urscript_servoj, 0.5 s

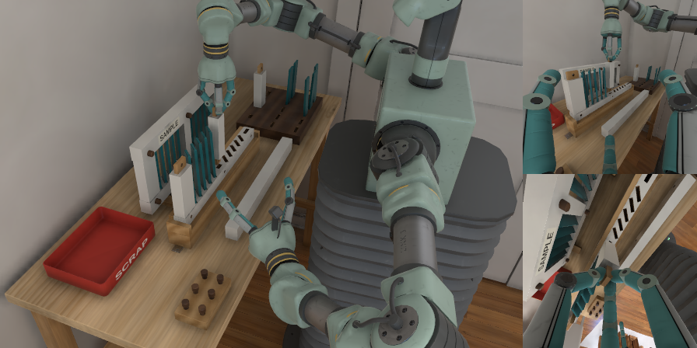R joints 104 18 -85 88 -120 124 35, 502 -46 238, 1 0 -100, -100 10 -1, 3, tips 0 -14 146, 6 4 144, -6 4 144. L joints 58 99 -101 138 -126 -41 -37, 321 236 196, 56 -83 6, -74 -46 50, 142, tips 0 82 147, 71 -41 147, -71 -41 147. Torso joints 343. Base. Camera 124 945 847, 20 -76 -61, -96 -27 2
servoj([1.8208, 0.3089, -1.4813, 1.5423, -2.0954, 2.1561, 0.6097]) # right
rq_move(249) # right
set_thumb([0.000, -0.014, 0.146]) # right
set_index([0.006, 0.004, 0.144]) # right
set_middle([-0.006, 0.004, 0.144]) # right
servoj([1.0042, 1.7304, -1.7630, 2.4111, -2.1999, -0.7222, -0.6403]) # left
rq_move(0) # left
set_thumb([0.000, 0.082, 0.147]) # left
set_index([0.071, -0.041, 0.147]) # left
set_middle([-0.071, -0.041, 0.147]) # left
set_torso([0.343])
set_base([0.000, 0.000, 0.0000])

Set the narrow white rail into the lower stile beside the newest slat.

servoj([1.7995, 0.3106, -1.4940, 1.5531, -2.0946, 2.1370, 0.5797]) # right
rq_move(244) # right
set_thumb([0.000, 0.008, 0.132]) # right
set_index([-0.001, -0.014, 0.134]) # right
set_middle([0.001, -0.011, 0.135]) # right
set_base([0.000, 0.000, -0.0003])
